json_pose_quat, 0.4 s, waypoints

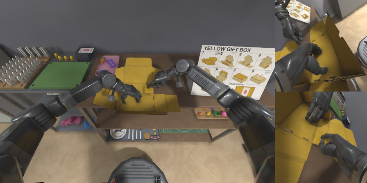R 562 -134 858, 13 -3 -99, 20 98 0, 0, tips 33 78 95, 30 111 121, 5 40 64, -10 38 58, -22 37 55. L 462 42 837, 0 0 -100, -14 99 0, 63, tips 16 -9 124, 21 -88 125, 4 -86 124, -12 -89 122, -27 -91 109. Base. Head 0 49. Camera 82 -1 1395, 64 0 -77, 1 -100 0
{"right": {"position": [0.562, -0.134, 0.858], "rotation": [0.067, 0.101, 0.993, -0.007], "gripper": 0.000, "thumb": [0.033, 0.078, 0.095], "index": [0.030, 0.111, 0.121], "middle": [0.005, 0.040, 0.064], "ring": [-0.010, 0.038, 0.058], "little": [-0.022, 0.037, 0.055]}, "left": {"position": [0.462, 0.042, 0.837], "rotation": [0.002, -0.072, 0.997, 0.000], "gripper": 0.063, "thumb": [0.016, -0.009, 0.124], "index": [0.021, -0.088, 0.125], "middle": [0.004, -0.086, 0.124], "ring": [-0.012, -0.089, 0.122], "little": [-0.027, -0.091, 0.109]}, "base": [0.000, 0.000, 0.000], "head": [0.006, 0.854]}

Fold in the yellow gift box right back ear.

{"right": {"position": [0.568, -0.128, 0.846], "rotation": [0.068, 0.102, 0.992, -0.007], "index": [0.029, 0.111, 0.121], "ring": [-0.010, 0.037, 0.059], "little": [-0.021, 0.037, 0.056]}, "left": {"position": [0.458, 0.045, 0.823], "rotation": [0.000, -0.072, 0.997, 0.002], "gripper": 0.067, "thumb": [0.015, -0.006, 0.124], "index": [0.021, -0.087, 0.126], "middle": [0.004, -0.088, 0.125]}, "head": [0.004, 0.852]}
